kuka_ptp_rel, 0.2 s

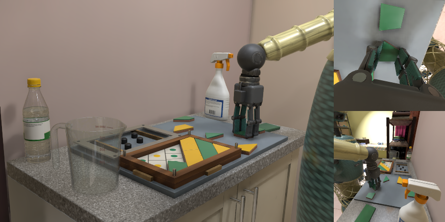R joints 134 44 52 129 -67 -68 -20, 548 -144 40, -1 1 -100, -100 -1 1, 43. Torso joints 477. Camera -199 655 339, 81 -54 -23, -54 -84 3

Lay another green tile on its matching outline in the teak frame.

PTP_REL {A1 0.67, A2 0.00, A3 0.28, A4 -0.21, A5 0.89, A6 -0.50, A7 -0.12}
GRIP(36.0)
